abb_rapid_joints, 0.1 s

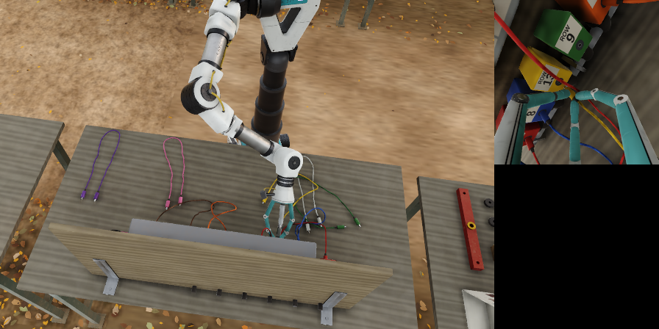R joints 79 30 -124 93 24 -64 -61, 727 -185 103, 67 -24 -70, -66 24 -71, 10, tips 0 -20 199, 7 0 197, -7 0 197. Torso joints 506. Base. Camera 1186 -473 1426, -50 16 -85, 23 97 5
MoveAbsJ [79.4,30.5,-123.9,92.6,23.9,-64.3,-61.3], vmax, fine, tool0;
g_MoveTo 10.5;
Set_thumb [0.0,-20.0,199.5];
Set_index [7.4,0.1,197.1];
Set_middle [-7.5,0.1,197.0];
Set_torso [505.6];
Set_base [0.0,0.0,0.0];

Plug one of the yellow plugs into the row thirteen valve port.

MoveAbsJ [79.4,30.3,-123.8,91.9,24.1,-63.9,-61.5], vmax, fine, tool0;
g_MoveTo 14.7;
Set_thumb [0.0,-19.9,199.5];
Set_index [-10.5,-1.8,190.1];
Set_middle [10.5,-1.7,189.9];
Set_base [0.1,-0.2,0.0];
